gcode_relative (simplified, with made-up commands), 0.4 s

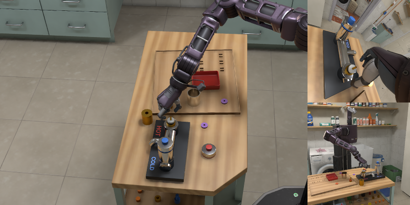R 502 -291 106, 0 0 -100, 96 29 0, 24, tips 13 14 90, 13 65 92, 5 36 62, -8 34 55, -18 33 50. Base. Camera 886 755 1319, -21 -67 -72, -93 35 -6

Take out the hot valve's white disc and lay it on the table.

G91 G1 X0.4 Y0.3 Z-22.6 A0.0 B0.0 C0.0 S24.3
